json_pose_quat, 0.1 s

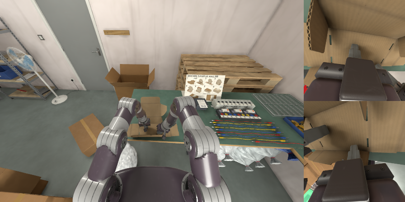R 451 -56 31, 9 34 -94, 2 -94 -34, 0. L 516 48 16, 9 -16 -98, 2 -99 16, 0. Base. Camera 23 0 841, 71 0 -70, 0 -100 0
{"right": {"position": [0.451, -0.056, 0.031], "rotation": [0.172, -0.984, -0.004, -0.046], "gripper": 0.000}, "left": {"position": [0.516, 0.048, 0.016], "rotation": [0.080, 0.996, 0.013, 0.046], "gripper": 0.000}, "base": [0.000, 0.000, 0.000]}

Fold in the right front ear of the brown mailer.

{"right": {"position": [0.452, -0.056, 0.030], "rotation": [0.172, -0.984, -0.004, -0.045]}, "left": {"position": [0.516, 0.048, 0.009], "rotation": [0.081, 0.995, 0.013, 0.049]}}
